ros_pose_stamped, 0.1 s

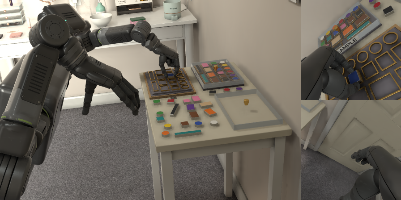R 368 -328 263, 0 0 -100, 100 0 0, 96, tips 15 -12 123, 21 106 124, 4 106 125, -13 107 122, -28 104 102. L 549 402 37, 2 0 -100, -100 -9 -2, 13, tips 15 -27 125, 15 -65 126, 6 -45 63, -10 -43 56, -22 -42 51. Base. Camera 478 -1168 684, -1 90 -44, 100 -2 -8
right_pose: {position: {x: 0.3681, y: -0.3282, z: 0.2634}, orientation: {x: -0.707, y: -0.707, z: 0.000, w: 0.001}}
right_gripper: {position: 0.0960}
right_thumb: {thumb_x: 0.0149, thumb_y: -0.0120, thumb_z: 0.1231}
right_index: {index_x: 0.0211, index_y: 0.1056, index_z: 0.1242}
right_middle: {middle_x: 0.0039, middle_y: 0.1063, middle_z: 0.1253}
right_ring: {ring_x: -0.0125, ring_y: 0.1067, ring_z: 0.1216}
right_little: {little_x: -0.0282, little_y: 0.1043, little_z: 0.1022}
left_pose: {position: {x: 0.5493, y: 0.4021, z: 0.0375}, orientation: {x: -0.739, y: 0.674, z: -0.006, w: 0.007}}
left_gripper: {position: 0.0127}
left_thumb: {thumb_x: 0.0149, thumb_y: -0.0272, thumb_z: 0.1248}
left_index: {index_x: 0.0151, index_y: -0.0647, index_z: 0.1259}
left_middle: {middle_x: 0.0065, middle_y: -0.0452, middle_z: 0.0628}
left_ring: {ring_x: -0.0099, ring_y: -0.0432, ring_z: 0.0557}
left_little: {little_x: -0.0219, little_y: -0.0422, little_z: 0.0510}
base: {forward: 0.0000, left: 0.0000, turn_left: 0.000}

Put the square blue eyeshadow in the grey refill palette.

left_pose: {position: {x: 0.5493, y: 0.4012, z: 0.0372}, orientation: {x: -0.739, y: 0.674, z: -0.006, w: 0.007}}
left_gripper: {position: 0.0146}
left_thumb: {thumb_x: 0.0148, thumb_y: -0.0253, thumb_z: 0.1248}
left_index: {index_x: 0.0151, index_y: -0.0652, index_z: 0.1256}
left_middle: {middle_x: 0.0065, middle_y: -0.0453, middle_z: 0.0629}
left_ring: {ring_x: -0.0102, ring_y: -0.0427, ring_z: 0.0559}
left_little: {little_x: -0.0216, little_y: -0.0422, little_z: 0.0511}
base: {forward: 0.0000, left: 0.0002, turn_left: 0.000}
